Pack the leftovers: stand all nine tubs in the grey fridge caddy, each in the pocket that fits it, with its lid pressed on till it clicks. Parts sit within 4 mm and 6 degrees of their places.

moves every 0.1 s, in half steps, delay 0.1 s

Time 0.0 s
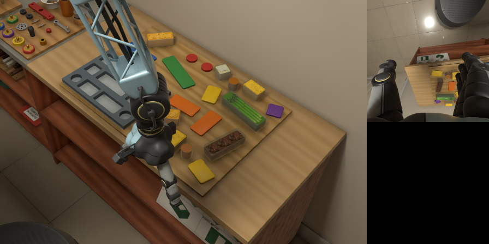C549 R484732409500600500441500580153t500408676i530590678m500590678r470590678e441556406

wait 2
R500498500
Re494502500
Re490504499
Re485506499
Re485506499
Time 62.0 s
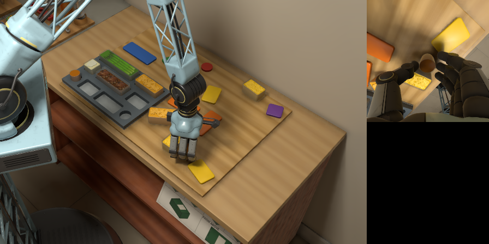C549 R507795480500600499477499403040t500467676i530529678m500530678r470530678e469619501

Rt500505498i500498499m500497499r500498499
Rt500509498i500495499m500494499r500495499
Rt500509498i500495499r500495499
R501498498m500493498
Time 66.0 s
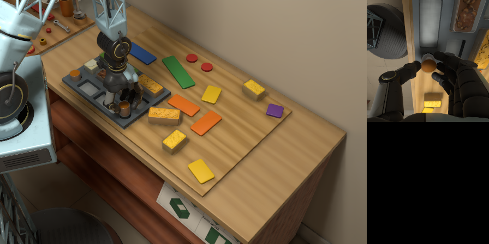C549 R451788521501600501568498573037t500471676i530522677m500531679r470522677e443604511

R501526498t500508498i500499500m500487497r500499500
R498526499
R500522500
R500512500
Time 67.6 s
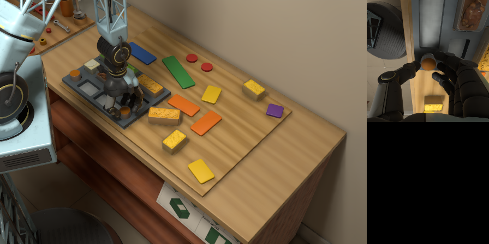C549 R451790520502600502568497573042t500469676i530524677m500534679r470524677e445605512

R526448499499486502500t500491500i500513501m500507499r500513501
R539458497497478501500t500494500i500510501m500503500r500510501
R556474498497472501500m500499500
R566486500497464501500
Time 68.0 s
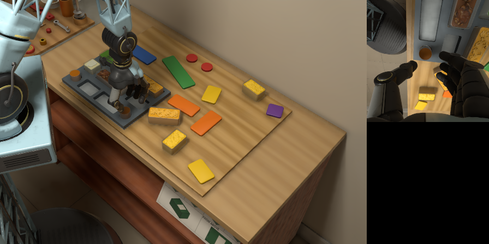C549 R459781520501600501557498582056t500461676i530536678m500540678r470536678e443598504

R586494496499452502500m500498500
R605498497500444500500i500501500r500501500
R603504496500448500500
R585510498498458499500
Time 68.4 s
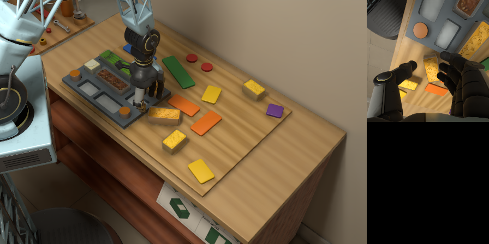C549 R475781520500600501529499596055t500461676i530537678m500538678r470537678e451599498

R559522500498472499500
R540530499498484499500
R520524498500492500500
hold
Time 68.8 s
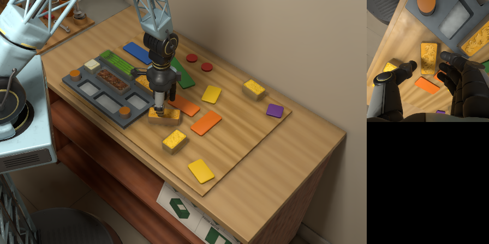C549 R486785520499600499511501599055t500461676i530537678m500538678r470537678e461605494

hold
hold
hold
R500500500
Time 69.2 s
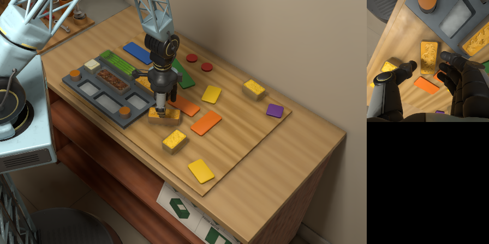C549 R487786520500600500511500599055t500461676i530537678m500538678r470537678e462606494

hold
hold
R501518503t500496500i500503500m500503500r500504500
R501534503t500493500i500507500m500506500r500507500
R501542503t500493500i500507500m500506500r500507500
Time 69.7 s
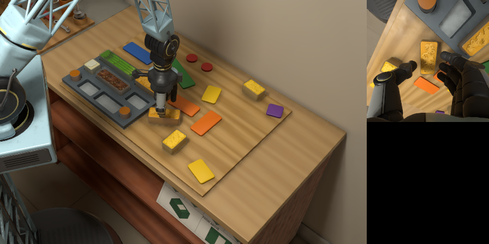C549 R487788520500600500511500599057t500459676i530539678m500539678r470539678e464609496

R500538500
R500532500t500497500
R500526500
R502514501m500501500
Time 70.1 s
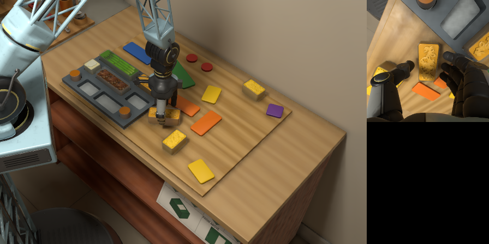C549 R487794520500600500511500599067t500454676i530544678m500544678r470544678e466613499

hold
hold
hold
hold
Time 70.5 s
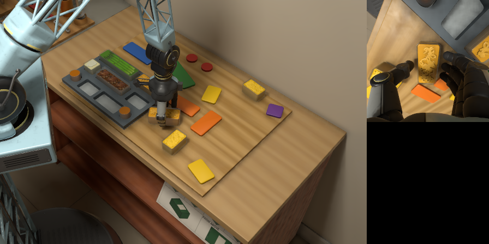C549 R487796520500600500511500599068t500453676i530544678m500545678r470545678e467615500

Rt500504500i500497500m500496500r500496500
Rt500507500i500493500m500493500r500493500
Rt500510500i500490500m500490500r500490500
Rt500512500i500488500m500489500r500489500
Rt500502500i500499500m500499500r500499500
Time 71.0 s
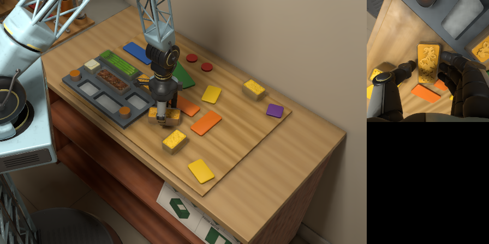C549 R487796520500600500511500599054t500460676i530537678m500537678r470537678e467615500

Rt500505499i500498499m500498499r500498499
Rt500508498i500497499m500496499r500496499
Rt500510498i500495499
R500498500t500510498i500495499m500494499r500494499
R500496500
R500482500i500495499m500494499r500494499
R500454500
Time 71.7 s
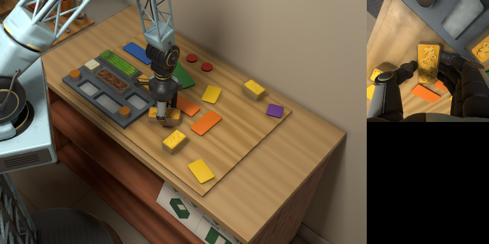C549 R487796520500600500511500599048t500464676i530535678m500535678r470535678e467614499

R497430501500502500500
R493416502500504500500
R481424506500506500500
R464440511500510500500
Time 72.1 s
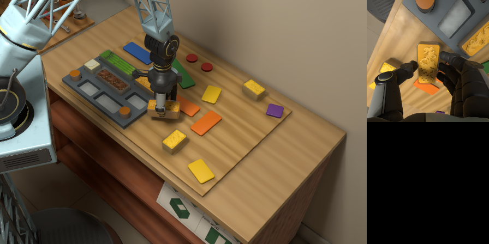C549 R486782520500600500512500599048t500464676i530535678m500534678r470534678e459602493

R445460519500518500500
R425478527499524502500
R406490533499532502500
R391498534497538501500
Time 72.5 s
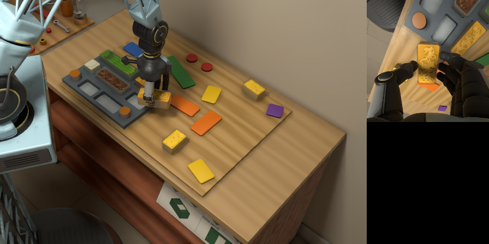C549 R474775525500600500526500597048t500464676i530534678m500534678r470534678e447596497

R385500538498542499500
R384498540500542500500
R392500536500540500500
R405504530500532500500
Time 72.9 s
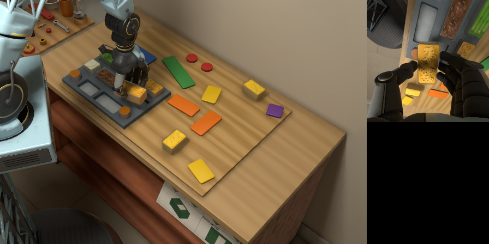C549 R451775532500600500553500585048t500464676i530534678m500534678r470534678e430594509

R420516527499524502500
R440532519501518503500
R457546513501514503500
R476554507500508500500
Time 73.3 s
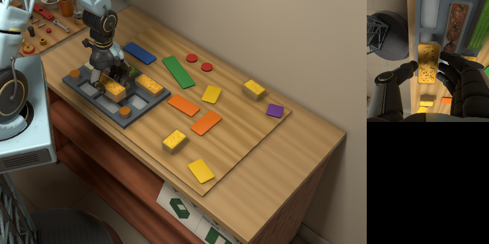C549 R437778537500600499565501576048t500464676i530534678m500534678r470534678e423597515

R488552504500504500500
R497532501
R501510498
hold
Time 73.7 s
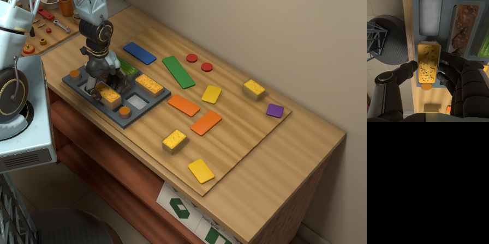C549 R434788538500600499568501573048t500464676i530534678m500534678r470534678e425605523

hold
hold
hold
hold
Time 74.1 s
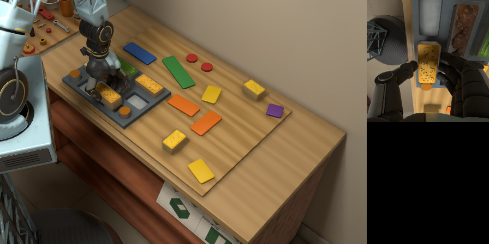C549 R434788538500600499568501573048t500464676i530534678m500534678r470534678e425605523

hold
R501506498
R503512497
R503522497
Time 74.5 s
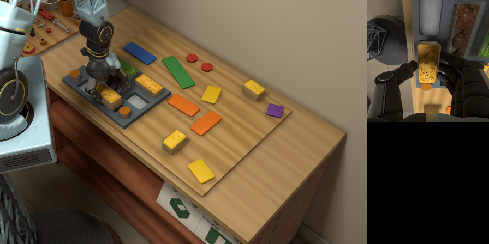C549 R434789537500600499568501573048t500464676i530534678m500534678r470534678e426606524

R501526498
R500526500
R500520500
hold
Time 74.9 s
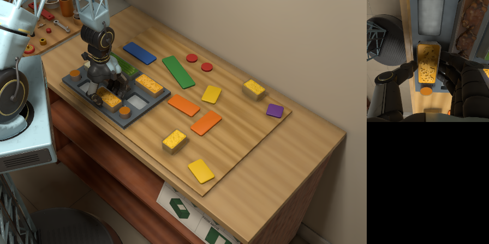C549 R434795537500600499568501573048t500464676i530534678m500534678r470534678e429610527

R501502498
hold
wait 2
Rt500505499i500498500m500497500r500497500
Rt500501500i500499500m500499500r500500501
